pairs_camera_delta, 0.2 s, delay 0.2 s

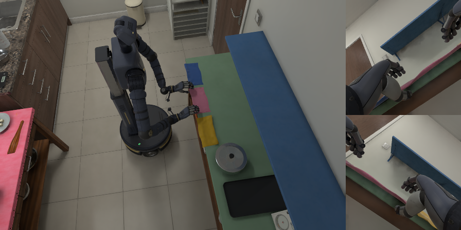R 178 -36 1845, 90 -4 44, 33 -60 -73, 53, tips 15 13 124, 21 81 125, 4 81 125, -13 81 122, -27 83 109. L 148 -208 1948, 93 16 32, -36 43 83, 53, tips 15 -13 125, 21 -80 126, 4 -81 126, -13 -81 121, -27 -83 109. Base. Camera 2378, -6 -50 -86

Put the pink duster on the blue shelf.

R: position x=+4 y=-1 z=+2 grip=-5 thumb thumb_x=+0 thumb_y=+3 thumb_z=+0 index index_x=+0 index_y=-2 index_z=+0 middle middle_x=+0 middle_y=-1 middle_z=+0 ring ring_x=+0 ring_y=-5 ring_z=+0 little little_x=+0 little_y=-5 little_z=+0 | L: position x=+4 y=+2 z=+0 grip=-5 thumb thumb_x=+0 thumb_y=-2 thumb_z=+0 index index_x=+0 index_y=+2 index_z=+0 middle middle_x=+0 middle_y=+2 middle_z=+0 ring ring_x=+0 ring_y=+5 ring_z=+0 little little_x=+0 little_y=+6 little_z=+0 | base forward=+0 left=+0 turn_left=+0.0
